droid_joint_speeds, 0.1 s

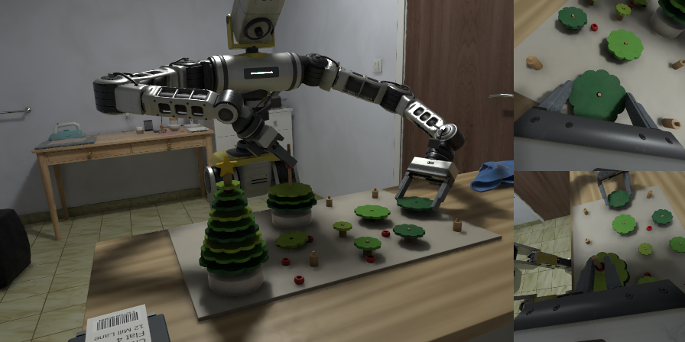R joints 80 52 -93 112 -70 45 -43, 400 -60 173, 0 71 -71, 100 0 0, 19. L joints 52 53 -70 69 -60 58 -84, 510 254 39, 16 -69 -71, -97 -23 0, 93. Torso joints 423. Base. Camera 1219 -460 377, -91 34 -24, 37 93 -6

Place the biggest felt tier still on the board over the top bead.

[-0.25, -0.11, -0.23, -0.21, -0.07, -0.30, -0.29, 0.85, 0.00, 0.00, 0.00, 0.00, 0.00, 0.00, -0.01, 0.18, 0.003, 0.000, 0.000, 0.00]
